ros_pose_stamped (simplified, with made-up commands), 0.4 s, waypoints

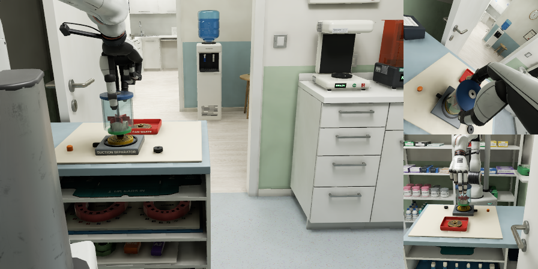R 535 -213 167, -1 1 -100, 96 -27 -1, 85, tips 22 11 176, 33 117 178, 9 117 178, -14 60 79, -31 60 72. Base. Camera -517 -143 397, 90 -29 -32, -31 -95 -1
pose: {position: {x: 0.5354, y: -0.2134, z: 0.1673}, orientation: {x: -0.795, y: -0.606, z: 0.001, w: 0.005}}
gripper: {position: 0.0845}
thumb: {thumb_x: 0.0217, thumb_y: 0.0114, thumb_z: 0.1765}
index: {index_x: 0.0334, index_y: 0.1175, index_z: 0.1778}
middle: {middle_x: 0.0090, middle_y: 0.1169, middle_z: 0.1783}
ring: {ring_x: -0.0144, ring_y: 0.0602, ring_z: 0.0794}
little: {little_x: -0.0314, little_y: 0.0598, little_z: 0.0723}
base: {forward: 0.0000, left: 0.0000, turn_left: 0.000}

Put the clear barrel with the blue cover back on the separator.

pose: {position: {x: 0.5354, y: -0.2134, z: 0.1633}, orientation: {x: -0.798, y: -0.603, z: 0.002, w: 0.005}}
gripper: {position: 0.0697}
thumb: {thumb_x: 0.0224, thumb_y: 0.0257, thumb_z: 0.1763}
index: {index_x: 0.0326, index_y: 0.1097, index_z: 0.1772}
middle: {middle_x: 0.0090, middle_y: 0.1101, middle_z: 0.1773}
ring: {ring_x: -0.0147, ring_y: 0.0606, ring_z: 0.0790}
little: {little_x: -0.0304, little_y: 0.0588, little_z: 0.0729}
base: {forward: -0.0001, left: 0.0000, turn_left: 0.000}
